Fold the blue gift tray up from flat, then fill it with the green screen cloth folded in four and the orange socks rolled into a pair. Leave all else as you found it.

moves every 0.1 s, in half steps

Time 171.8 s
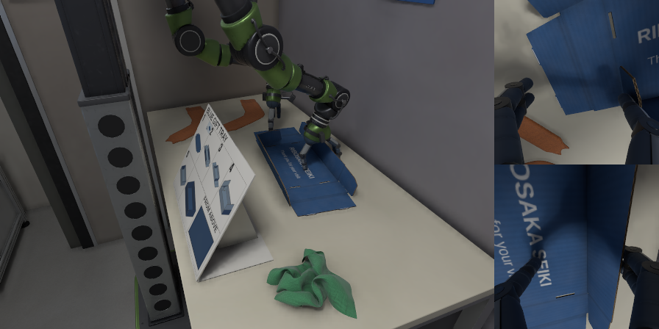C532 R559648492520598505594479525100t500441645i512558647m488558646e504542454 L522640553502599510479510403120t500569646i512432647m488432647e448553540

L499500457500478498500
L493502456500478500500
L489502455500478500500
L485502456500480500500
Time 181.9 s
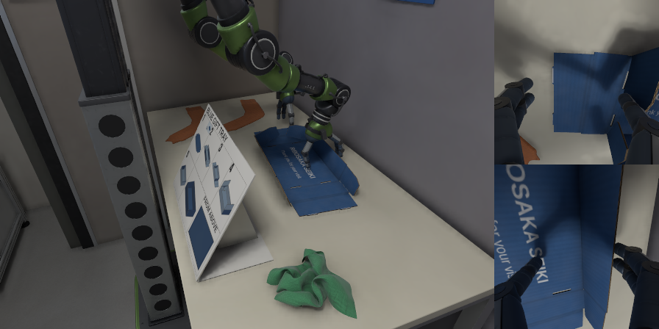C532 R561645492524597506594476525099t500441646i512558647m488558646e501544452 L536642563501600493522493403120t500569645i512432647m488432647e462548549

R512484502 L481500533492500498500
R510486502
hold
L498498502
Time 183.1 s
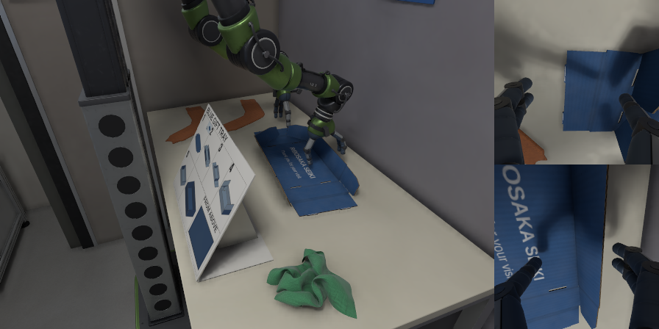C532 R563643492524597506594476525100t500441646i512558647m488558646e502544452 L533642567502599490522490403124t500571645i512430647m488430646e462548552

Lt500504500i500496500m500496500
hold
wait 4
Re500508500 Le498510500
Re495524495 L498496498e493522496
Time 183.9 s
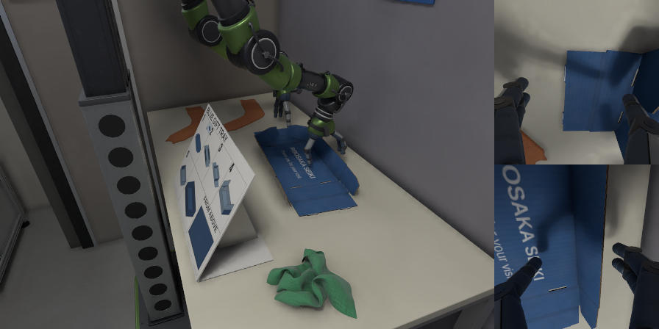C532 R563643492524597506594476525100t500441646i512558647m488558646e502544452 L534642567502599490522490403126t500575645i512426646m488426646e462548552

R498498498e488540491 Le487538493
Re484550488 Le484548490
Re484556488 Le484554490
Re486554491 L498498500e486552491
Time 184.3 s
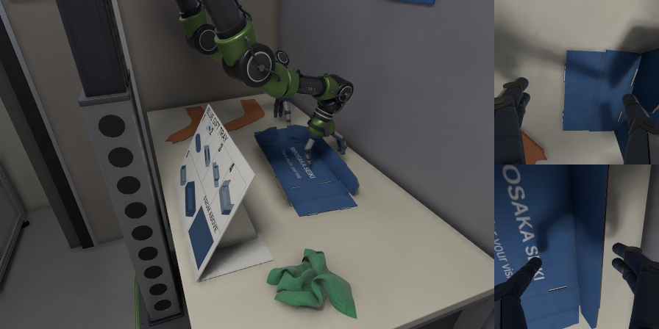C532 R563643492524597506594476525100t500441646i512558647m488558646e499551450 L534642567502599490522490403126t500575645i512426646m488426646e459554550

Re489548494 L498500500e489548494
R498500500e493538494 Le493538496
Re498524498
hold
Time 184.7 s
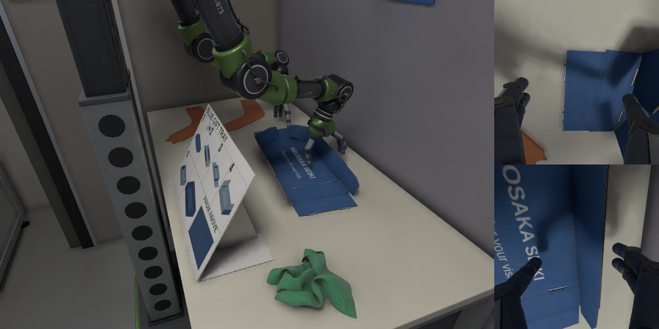C532 R563643492524597506594476525100t500441646i512558647m488558646e497558449 L533642567502599490522490403126t500575645i512426646m488426646e457561549

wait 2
Rt500501500m500499500 Lt500499500i500501500m500501500
Rt500505500i500497499m500495500 L498498500498500498500t500490500i500510500m500510500
R500500498 L498496500497500497500t500487500i500512500m500512500
R502500498500502500500t500505500i500496500m500494500 L496494501493500494500t500488500i500511500m500511500
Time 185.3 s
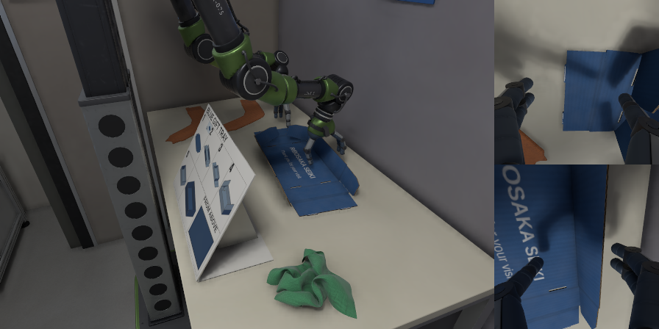C532 R563643492524597506594476525093t500445646i512555647m488555646e497559449 L533642567503599489522489403116t500567646i512435647m488434647e457562549

R506500499t500505500i500495500m500494500 L493490503491502494500t500489500i500511500m500511500
R508498500t500505500i500494500m500494500 L491488504490502492500t500488500i500511500m500511500
R508498502500502500500t500505500m500494500 L489488504488502491500t500488500i500511500m500511500
R508500502t500505500i500495500m500494500 L489488504488500491500t500489500i500511500m500511500
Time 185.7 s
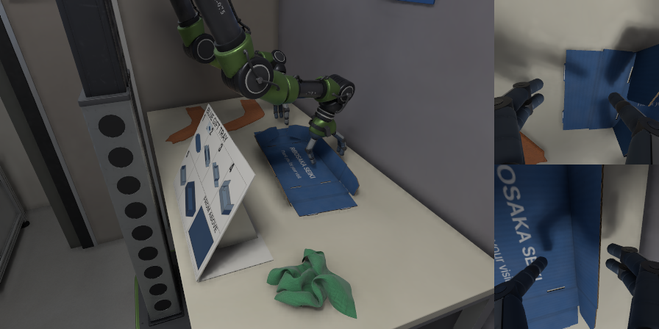C532 R565643492524597506594476524082t500450645i512550646m488548646e498558450 L533640568506599484521483404089t500553646i512447647m488447647e456562550

R506500499500502500500t500505500i500495500m500495500 L489488504486500491500t500488500i500511500m500511500
R506500499500502500500t500505500i500495500m500495500 L489486504486500491500t500488500i500512500m500512500
R506500499500504500500t500505500i500495500m500495500 L491486504486500491500t500488500i500512500m500512500
R508500502t500505500i500495500m500495500 L491486502488502491500t500489500i500512500m500512500
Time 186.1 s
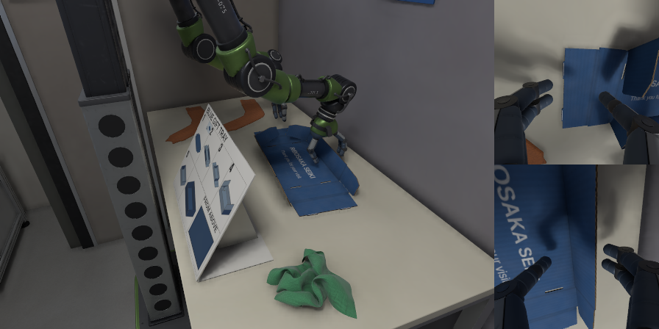C532 R566644493524597505594476523070t500456645i512544646m488542646e499557450 L531639569511597477520475405062t500539646i512461647m488460647e455562551

R508500500t500505500i500495500m500495500 L491488504488502491500t500497500i500502500m500502500
Rt500505500i500495500m500495500 L491488504488502491500t500493499i500505499m500505499
Rt500505500i500495500m500495500 L489488504486500491500t500499500i500501500m500501500
R500498498t500505500i500495500m500495500 L489490502486500491500t500495499i500505499m500505499
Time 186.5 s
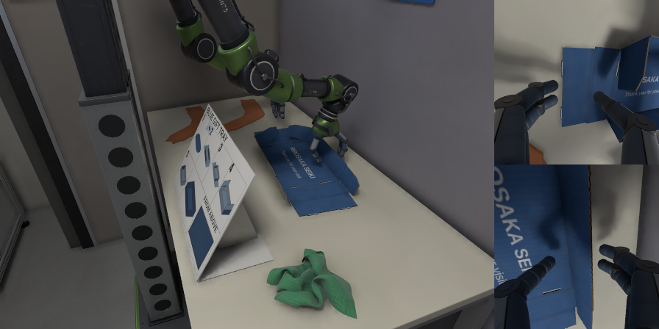C532 R567644493524597505595476522059t500462646i512539646m488537646e501557451 L530637569515594470518467407048t500532645i512467646m488467646e454562552

Rt500505500i500495500m500495500 L489494502486502491500t500500501i500503500m500503500
Rt500505500i500495500m500495500 L491500502488502491500t500496500
Rt500505500i500495500m500495500 L491504502488502491500t500501500
Rt500505500i500495500m500495500 L492508500488502491500
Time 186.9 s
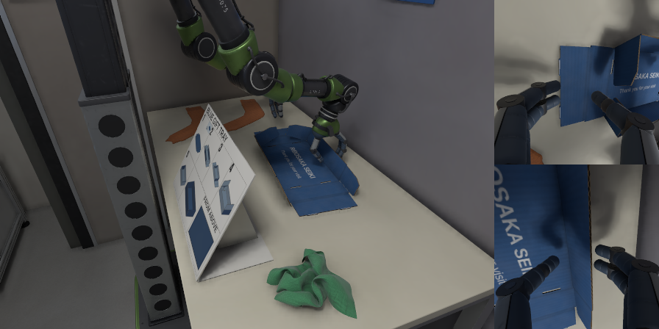C532 R567644493524597505595476522049t500467646i512534646m488532646e501557451 L529636570519591463515460409043t500530646i512470646m488469646e454561554

Rt500505500i500495500m500495500 L492508500488502491500
Rt500505500i500495500m500495500 L492508500488502489500
Rt500505500i500495500m500495500 L490510500488502489500
Rt500505500i500495500m500495500 L492510500488502491500
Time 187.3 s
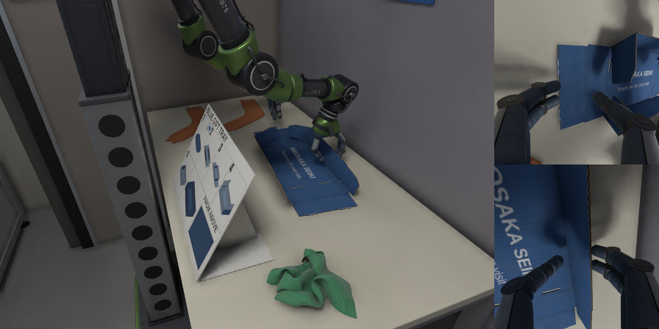C532 R567644493524597505595476522036t500473646i512528646m488526646e501557451 L528638570524587456512453413045t500531645i512470646m488470646e455560556

Rt500505500i500495500m500495500 L492510500488502491500
Rt500505500i500495500m500495500 L492510500488504491500
Rt500505500i500495500m500495500 L492512500488502491500
Rt500505500i500495500m500495500 L494516501490502492500
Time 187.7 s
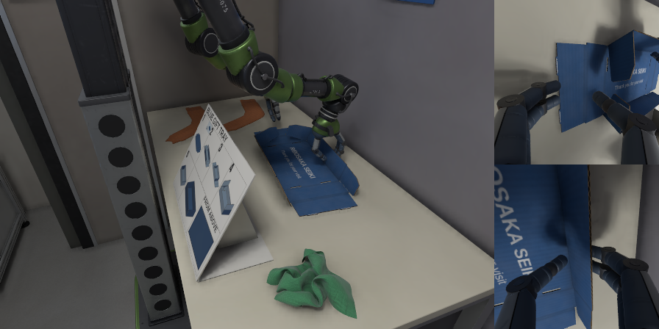C532 R567644493524597505595476522025t500479646i512522646m488520646e501557451 L527640570527582450508446416045t500531645i512470646m488470646e458559560

Rt500505500i500495500m500495500 L495520497491502492500
Rt500505500i500495500m500495500 L497524497
Rt500505500i500495500m500495500 L497528495497500497500
Rt500505500i500495500m500495500 L497524495
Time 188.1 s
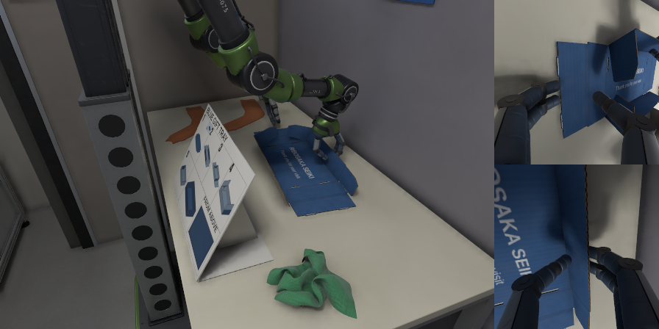C532 R567644493524597505595476522013t500485646i512516647m488515647e501557451 L527644570529579447506443418045t500531645i512470646m488470646e462556565

Rt500505500i500495500m500495500 L497520493
Rt500505500i500495500m500495500
Rt500505500i500495500m500494500
Rt500505500i500495500m500494500
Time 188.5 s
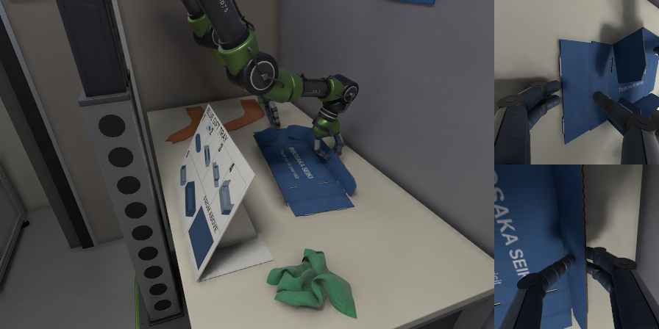C532 R567644493524597505595476522004t500490646i512511647m488510647e501557451 L527646569530579446506442419045t500531645i512470646m488470646e464554568

Rt500502499i500499499m500498499
Rt500506497i500496498m500495497
Rt500509495i500493497m500492496
Rt500510495i500492497m500491496
Rt500510495i500491496m500491496
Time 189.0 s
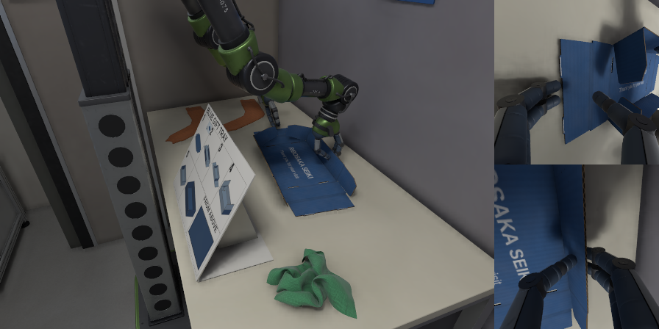C532 R567644493523597505595476522000t500492645i512510646m488509647e501557451 L527646569530579446506442418045t500531645i512470646m488470646e464554568

L497496497
Rt500509496i500492497m500491496
hold
hold
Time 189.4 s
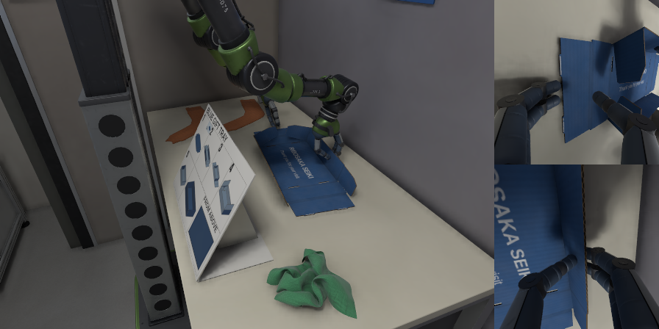C532 R567644493523597505595476522000t500493645i512510646m488509647e501557451 L526646569530579446506442418045t500531645i512470646m488470646e464554567

hold
R498492498500502498500
R497484497501502496500
R491472496501500494500
R487462495502500490500
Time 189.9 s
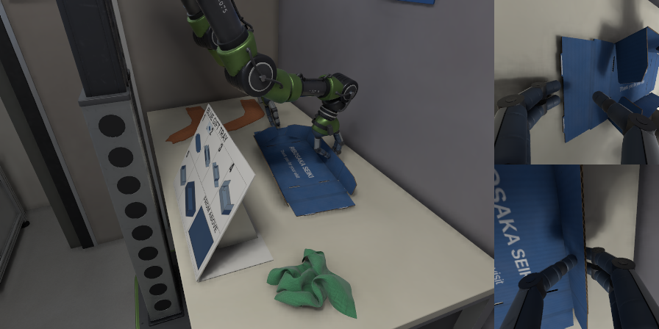C532 R567642493525597505594475521000t500493645i512510646m488509647e499557450 L526646569530579446506442418045t500531645i512470646m488470646e464554567

R483454494502500488500
R481450494502500488500
R479452493504500489500
R481456494504500491500
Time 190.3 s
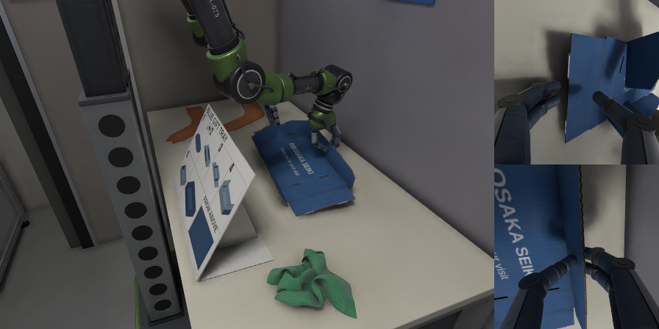C532 R564635492530595506593469521000t500493645i512509646m488509646e492561446 L526646569530579446506442418045t500531645i512470646m488470646e464554567

R483466494502500492500
R487474495501500494500
hold
hold
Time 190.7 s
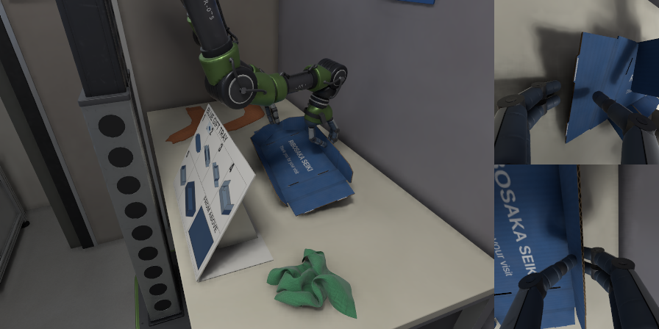C532 R562630492534594507591465521000t500492645i512509646m488508646e488562444 L526646569530579446506442418045t500531645i512470646m488470646e464554567

R498496500
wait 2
L499498496
L500498490
L502498480
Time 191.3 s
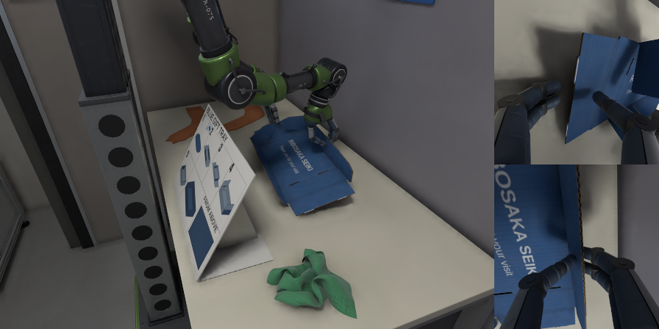C532 R562630492534594507591465521000t500492645i512509646m488508646e488562444 L526646569530579446506442418045t500531645i512470646m488470646e464554567

L504498470
L504498464
L504498460
L506498460
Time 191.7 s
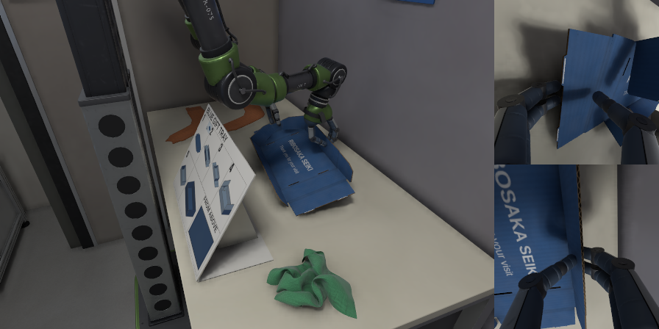C532 R562630492534594507591465521000t500492645i512509646m488508646e488562444 L527646564529579446506443418045t500531645i512470646m488470646e462557563

L506498460
R502504498 L505498468
R506512499500500502500 L503498476
R512526501499500506500 L501498486
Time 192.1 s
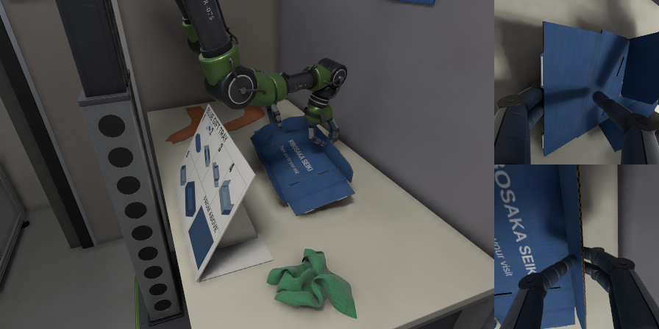C532 R563631492534594507591465521000t500492645i512509646m488508646e488562444 L528646559529579447506443418045t500531645i512470646m488469646e460559559

R516538503498500510500
R518548502498500512500
R518550502498500512500
R516548501498500510500 L498496498
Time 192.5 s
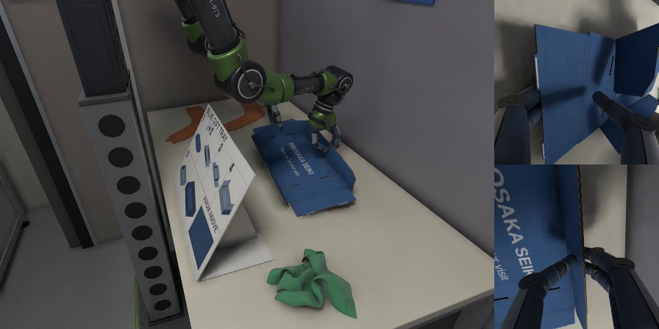C532 R565636492529595506593470521000t500492645i512509646m488509646e495560447 L528646559529579446506442418045t500531645i512470646m488469646e459559558

R512540501498500510500 L498494498
R508528502
R504518501
R500510498500500502500
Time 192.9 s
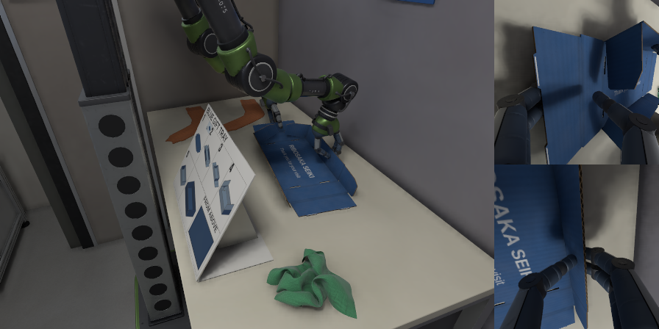C532 R567643493524597505594475522000t500493645i512509646m488509646e500557450 L529646559530579446506442418045t500531645i512469646m488469646e459559558

hold
R498502498
hold
hold
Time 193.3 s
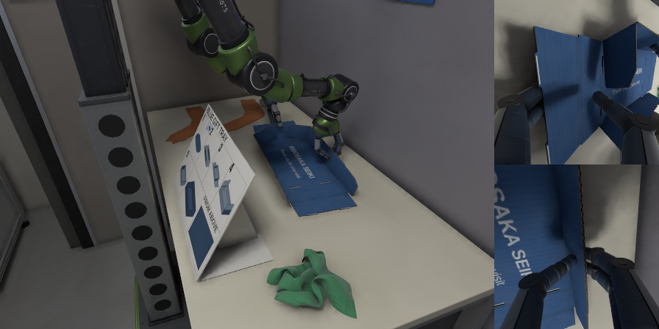C532 R567643493524597505595476522000t500493645i512509646m488509646e501557451 L528646559530579446506442419045t500531645i512469646m488469646e459559558

hold
Rt500506498i500494498m500493498
Rt500502499i500498499m500498499 Li500500501
Rt500499500i500501500m500501500
Rt500498500i500502500m500502500
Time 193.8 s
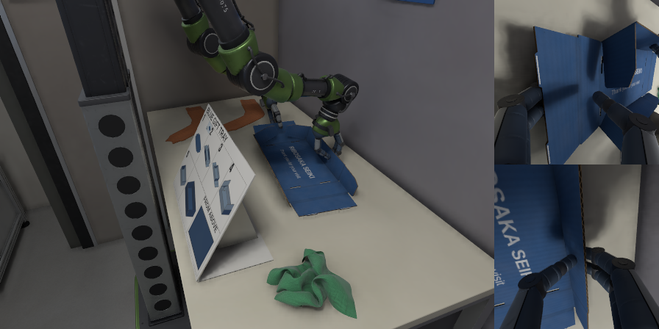C532 R567643493524597505595476522001t500492645i512510646m488510647e501557451 L529646559530579446506442419045t500531645i512469647m488469646e459559558

R497500497t500497500i500503500m500503500 Li500501500
R495500497t500495500i500504500m500504500
R493500496t500486500i500512500m500511500 Li500502499
R491498496t500479501i500519500m500519500
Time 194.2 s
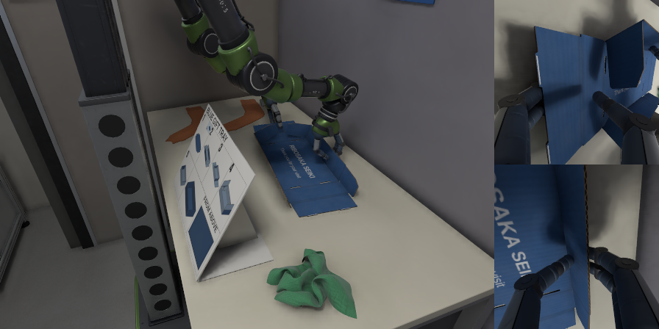C532 R567644493524597505595476522012t500486645i512515646m488515647e501557451 L529646559530579446506442418045t500531645i512469647m488469646e459559558

R491498496t500474501i500524500m500523500
R490498498t500477500i500522500m500522499
R490500498
R490502498
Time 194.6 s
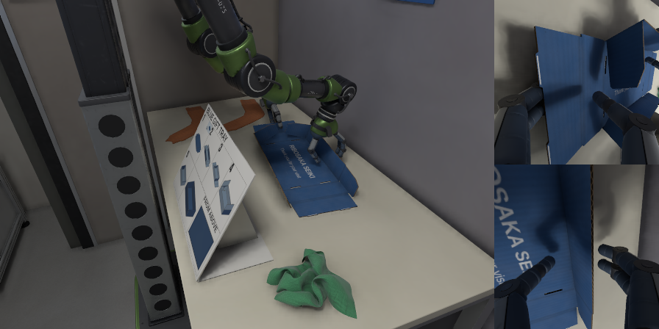C532 R566644493524597505595476522064t500459645i512540647m488539647e499557450 L528646559530579446506442418045t500531645i512470646m488469646e459559558

R491504496
R491506496 Li500499500
R491506496
R491506496
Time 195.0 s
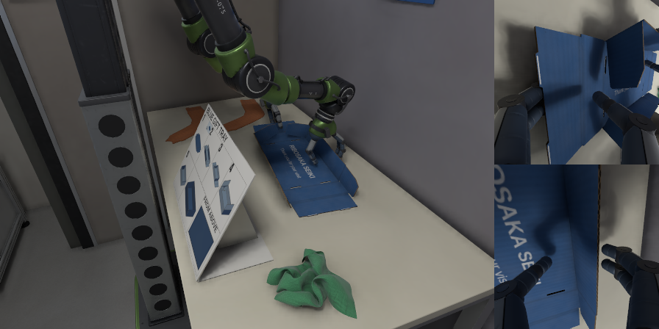C532 R564645492524597505595476522069t500456645i512543647m488542646e498558450 L529646559530579446506442418045t500531645i512470646m488469646e459559558

R493506496
R492506498
R492506498
R490506498
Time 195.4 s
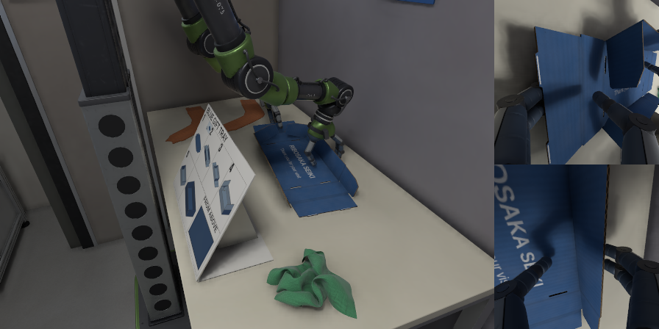C532 R563646492524597505595476522069t500456645i512543647m488542646e498558449 L529646559530579446506442418045t500531645i512469646m488469646e459559558

R491504496
R491504496
R493504496
R493506496
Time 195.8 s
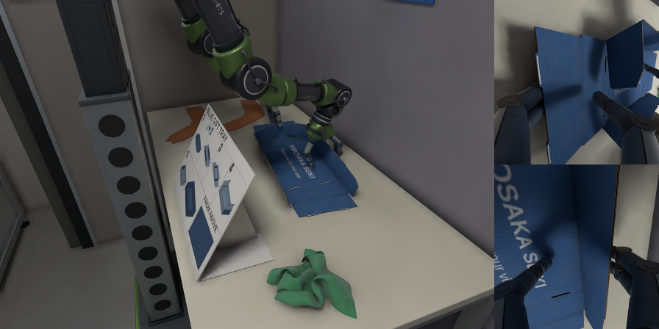C532 R562647492524597505595476522069t500456645i512543647m488542646e497559449 L529646559530579446506442418045t500531645i512469646m488469646e459559558

R492506498
R490506498
R492506498
R495506497 Li500501500
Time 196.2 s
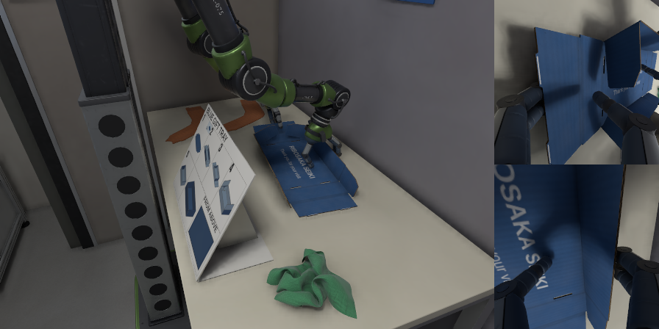C532 R561648492524597505595476522069t500456645i512543647m488542646e496559449 L529646559530579446506442418045t500531645i512469646m488469646e459559558

hold
Rt500499501
hold
hold
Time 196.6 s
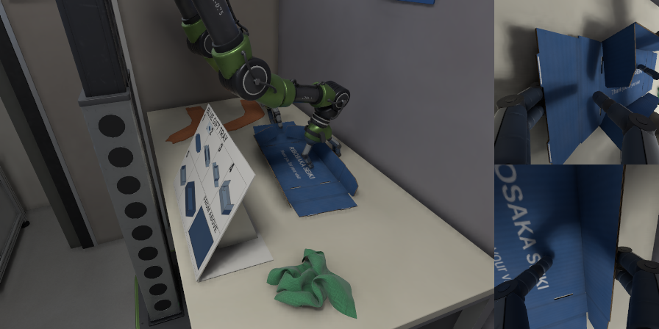C532 R561648492524597505595476522069t500457646i512543647m488542646e496559449 L528646559530579446506442419045t500531645i512469647m488469646e459559558

Rt500498500
hold
R498504498
R498508498t500498500
R498510498 Li500502500
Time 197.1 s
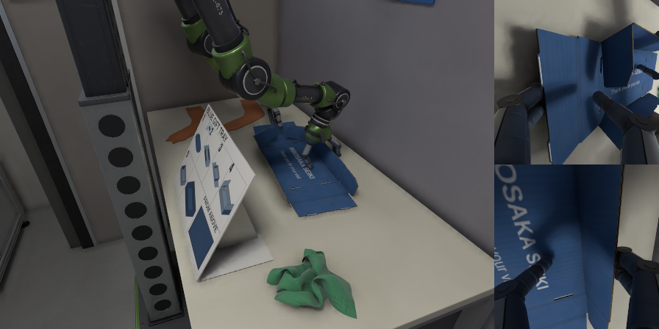C532 R561648492523597505595476522069t500457646i512543647m488542646e497559449 L529646559530579446506442419045t500531645i512469647m488469646e459559558

R498510498
R498510498t500497500
R498510498
R498512498
